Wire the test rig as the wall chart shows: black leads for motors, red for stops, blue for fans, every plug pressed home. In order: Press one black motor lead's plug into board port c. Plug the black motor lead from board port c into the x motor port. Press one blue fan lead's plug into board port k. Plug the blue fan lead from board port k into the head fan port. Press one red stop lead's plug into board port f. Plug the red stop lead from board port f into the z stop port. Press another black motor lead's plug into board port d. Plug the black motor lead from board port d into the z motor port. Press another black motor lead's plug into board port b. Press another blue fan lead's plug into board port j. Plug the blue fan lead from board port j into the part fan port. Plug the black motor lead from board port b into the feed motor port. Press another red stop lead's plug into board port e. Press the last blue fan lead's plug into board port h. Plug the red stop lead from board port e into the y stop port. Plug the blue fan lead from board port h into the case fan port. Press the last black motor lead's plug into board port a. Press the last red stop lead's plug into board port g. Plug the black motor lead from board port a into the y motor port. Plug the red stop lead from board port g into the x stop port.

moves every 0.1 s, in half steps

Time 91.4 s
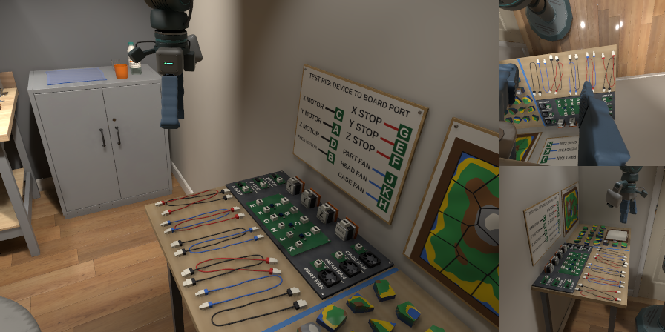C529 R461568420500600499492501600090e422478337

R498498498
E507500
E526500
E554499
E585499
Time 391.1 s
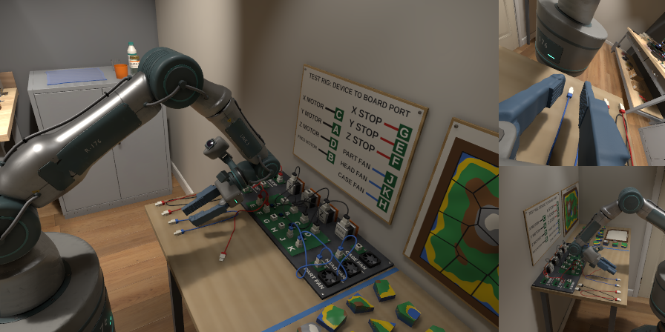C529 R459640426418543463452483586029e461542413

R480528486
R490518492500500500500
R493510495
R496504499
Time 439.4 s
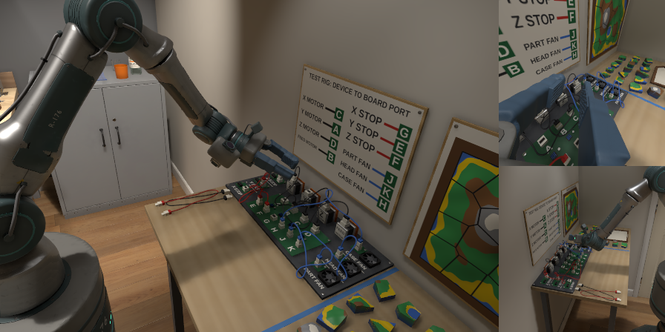C529 R531609434589532469461525412029e433515408

R423512558462444484500
R420520562464442486500
R415530564468440489500
R410542568473438492500
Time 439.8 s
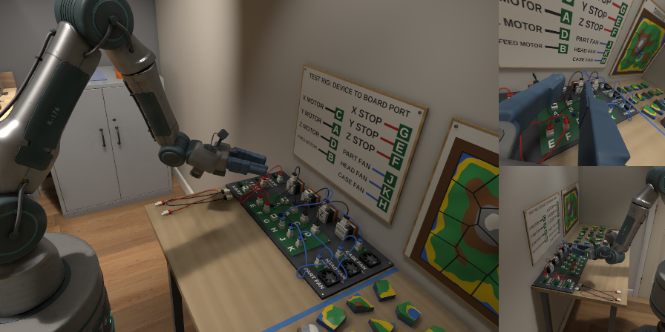C529 R514614447598520503503503400029e427515413

R407558571478436496500
R406572571482438499500
R416580562485444503500
R427584554490452507500
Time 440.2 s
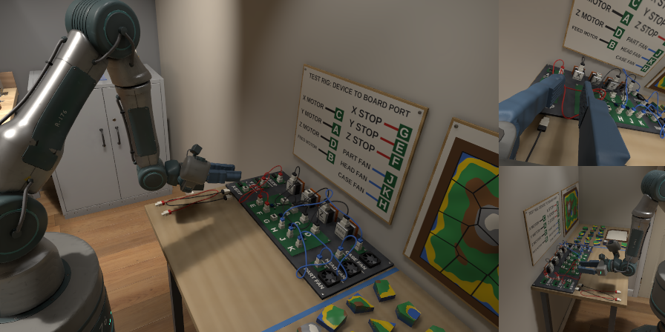C529 R497627460590522537539492408029e428520420

R445578539493466508500
R461572526492478507500
R479554514493490505500
R490540506495496504500
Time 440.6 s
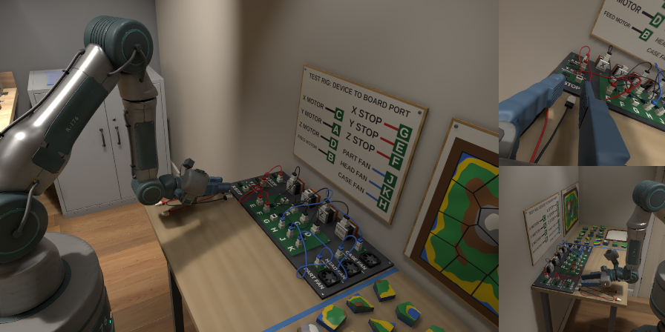C529 R488643467581529550555490417029e431529428

R497522501
R501512498
R503504499
hold
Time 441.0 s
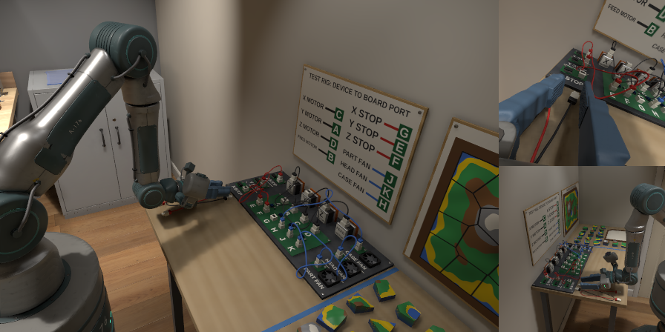C529 R488646467581530551556490417029e433532430

hold
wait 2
R499498495497498501496
R498502492493496505500
R495504488492494507500
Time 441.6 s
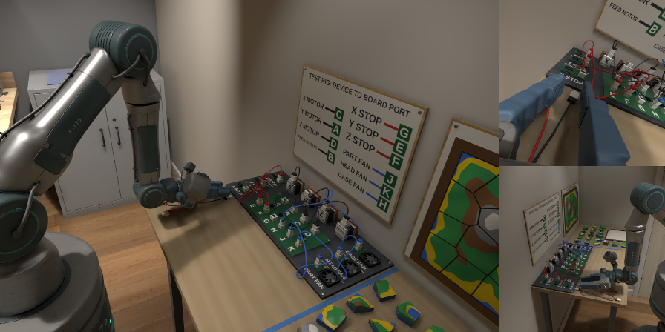C529 R488646466580532551557488418028e433531428

R496506491494496506500
R499508497496498502500
R503508502
R506506501
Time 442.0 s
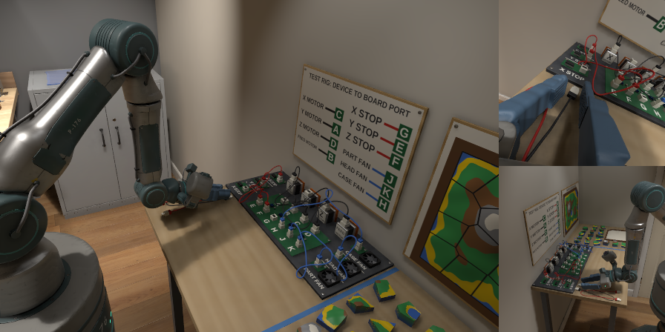C529 R488648466578536551559487420025e434530427

R505504499
R503504499
R502506501
R503504502
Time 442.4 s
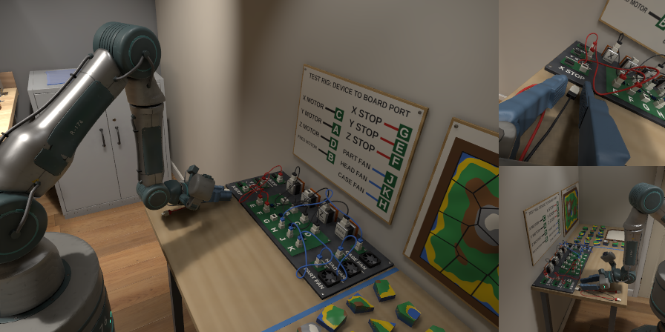C529 R489650466578536551559487420025e435532428

R504504500
R499496497
hold
hold
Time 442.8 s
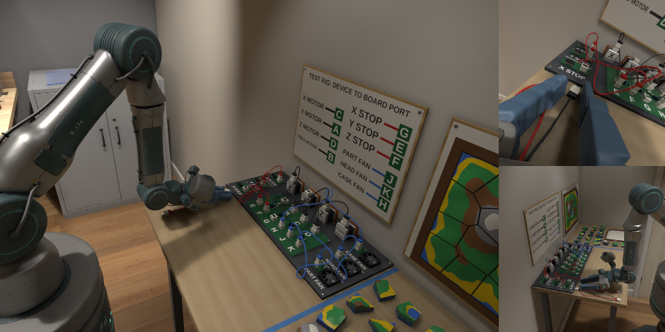C529 R489650466578536552559488420025e436532428

hold
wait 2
R501496498
R504494500
R504494500
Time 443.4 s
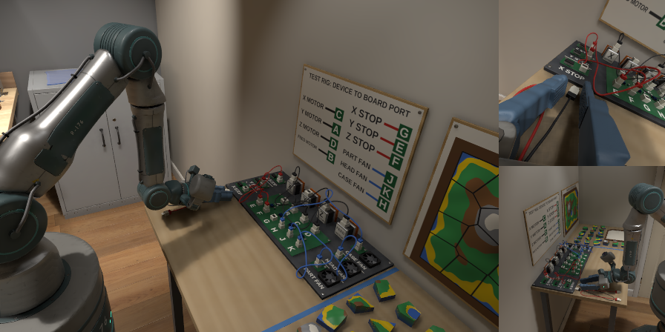C529 R490650466578536551559487420025e436532428

R503496499
R501498498
R500500500500500500475
R498500499
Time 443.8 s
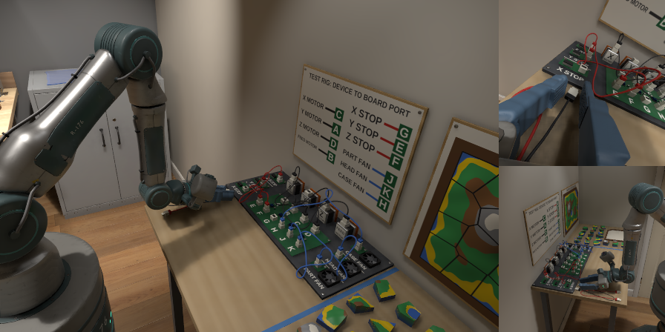C529 R491650467578536551559487420025e436532428

hold
hold
hold
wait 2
R500492493500504500500
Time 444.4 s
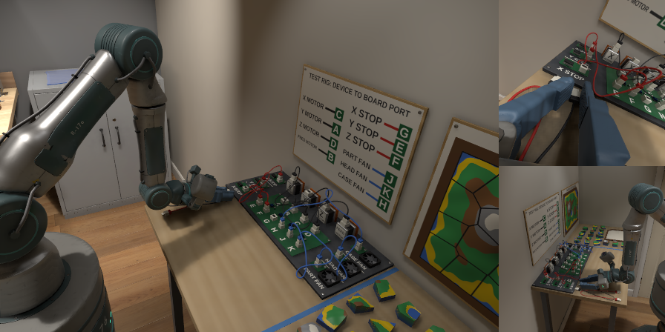C529 R491650467578536551559487420015e436532428

R504486486500510500500
R506484473500520500500
R511488460500530500500
R511490447500540500500
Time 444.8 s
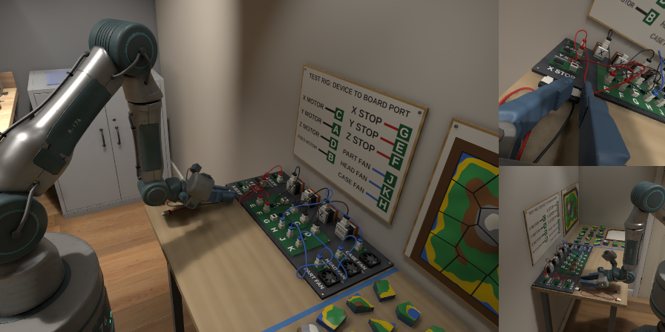C529 R492648462584536541548487413015e433530428

R510490441500546500500
R507492437500550500500
R504494435500550500500
R501496433500550500500
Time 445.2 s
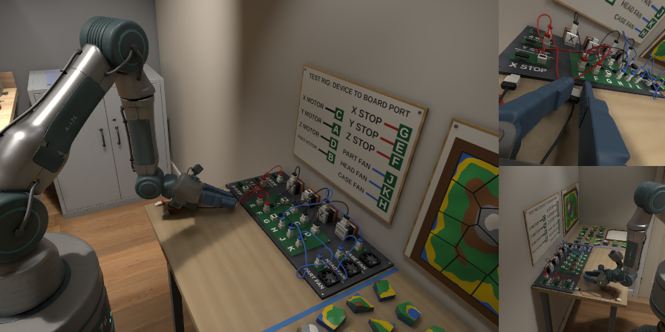C529 R494647450593536512517487402015e428529431

R497496432500550500500
R491498432500550500500
R487498431500550500500
R481498432500552500500
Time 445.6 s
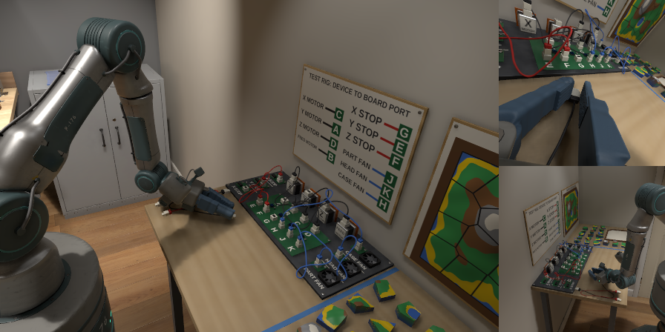C529 R493647436591536479483487402015e426530432

R476500436501550502500
R467502440501550502500
R462502440500550500500
R461502446500546500500
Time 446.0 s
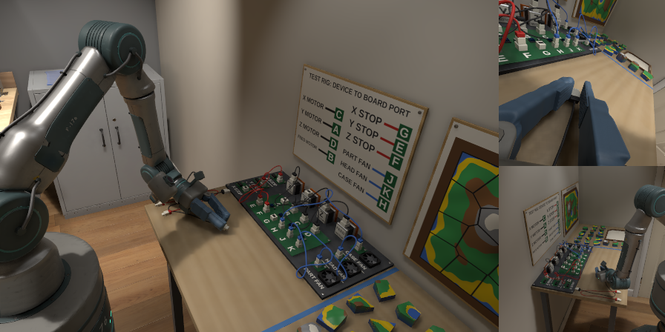C529 R488647424578536449450488414015e426532434

R463504452500542500500
R468506462500536500500
R473506470500530500500
R479508478501520501500
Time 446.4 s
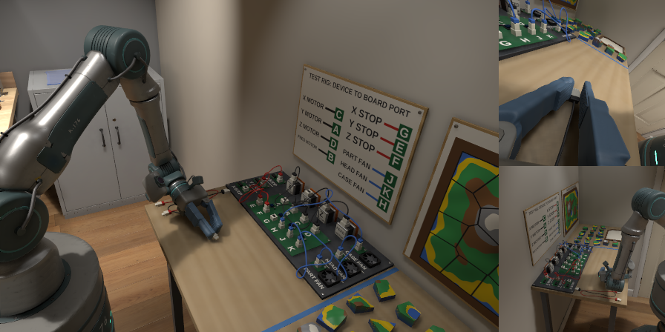C529 R481648416562536430429488430015e428535435

R486508486502512501500
R493504492500506500500
hold
hold
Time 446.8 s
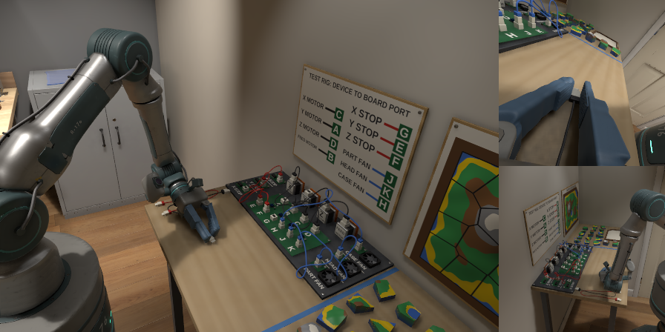C529 R480650414558536427425488435015e428536436

R500500497500500500510
R500500497500500500506
hold
hold
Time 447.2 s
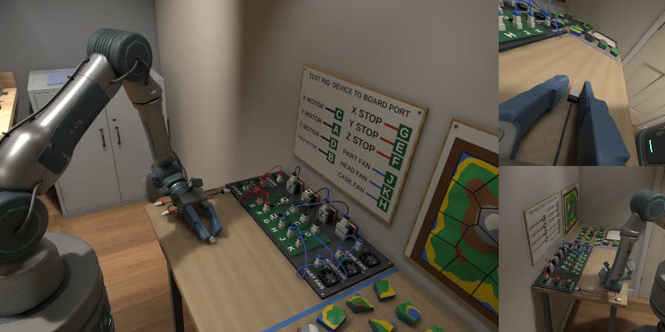C529 R479650414558536427425488435023e428536436

hold
R498496496
R496492495
R497478498503496500500
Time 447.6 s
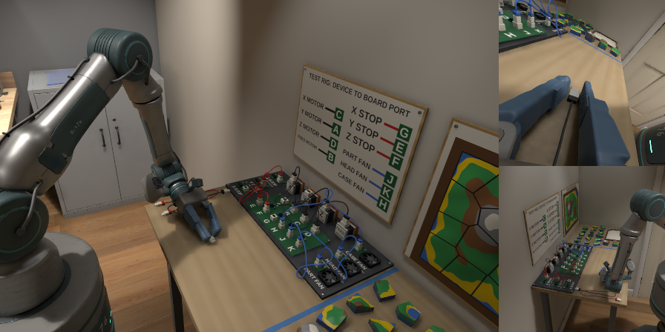C529 R479649414558536427425488435021e428536435

R498464506504490498500
R502456521502474497500
R503456538498460496500
R505460558496446496500
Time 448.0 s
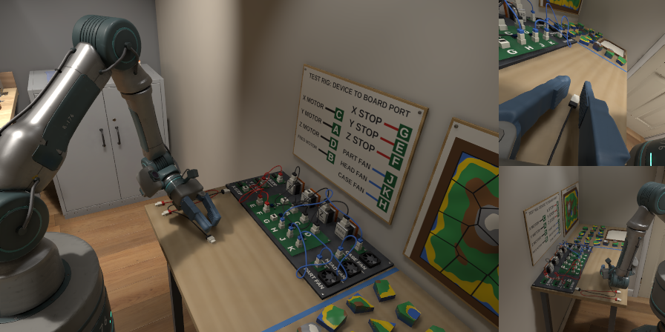C529 R480642418570536438437490423021e422528432

R507466577494438497508
R509474592496434498500
R509482607499434498500
R510492619501434497500
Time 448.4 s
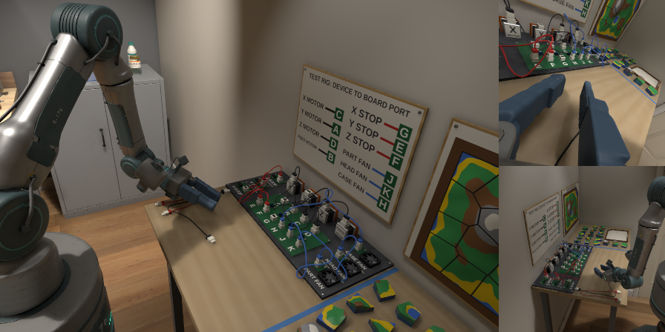C529 R482637437590534474477488403029e415523430

R510500625501434497500
R508506625500436500500
R506512616500442502500
R506518598500452502500
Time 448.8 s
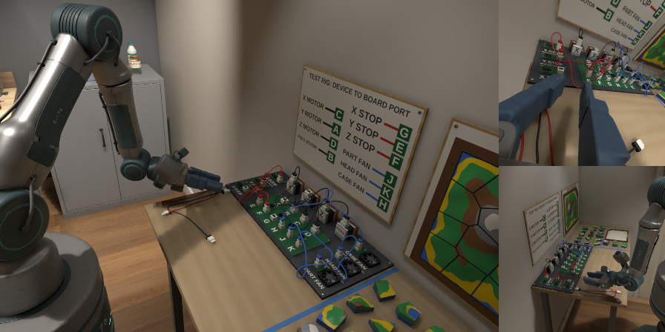C529 R483638462593534515520488403029e415524431

R505522577500460502500
R504522552500474500500
R501522527500486500500
R501518511500494500500
